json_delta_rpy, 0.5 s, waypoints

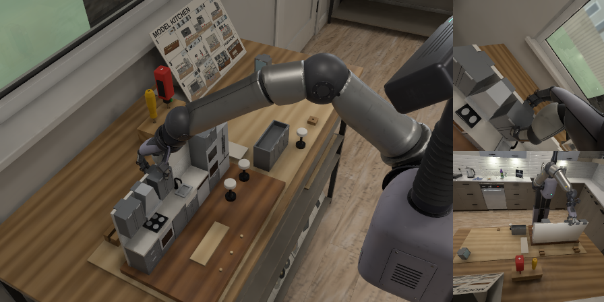R 620 10 240, -3 -1 -100, 100 -2 -3, 41, tips 13 12 104, 20 65 105, 6 65 105, -8 37 47. Base. Camera 106 548 993, 37 -62 -69, -88 -47 -4

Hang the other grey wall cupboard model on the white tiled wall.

{"arm": {"position": {"x": 0.0, "y": -0.2, "z": -0.8}, "rotation": {"roll": 0.0, "pitch": 0.1, "yaw": 0.0}, "grip": 0.68, "thumb": {"thumb_x": 0.3, "thumb_y": -7.2, "thumb_z": 0.0}, "index": {"index_x": 0.0, "index_y": 7.5, "index_z": 0.0}, "middle": {"middle_x": 0.0, "middle_y": 7.7, "middle_z": 0.1}, "ring": {"ring_x": 0.0, "ring_y": -1.0, "ring_z": 3.0}}, "base": {"forward": 0.0, "left": 0.1, "turn_left": 0.0}}
